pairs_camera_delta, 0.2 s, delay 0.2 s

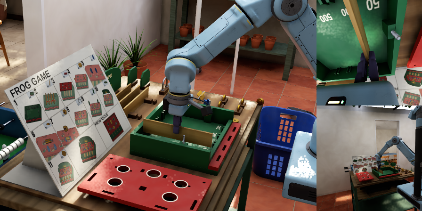R 54 68 1372, -5 91 42, -37 37 -85, 5. Camera 730, 5 -91 -42

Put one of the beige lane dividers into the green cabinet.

position x=-1 y=+14 z=+5 rotation rx=+0.0 ry=-0.1 rz=+0.1 grip=-5
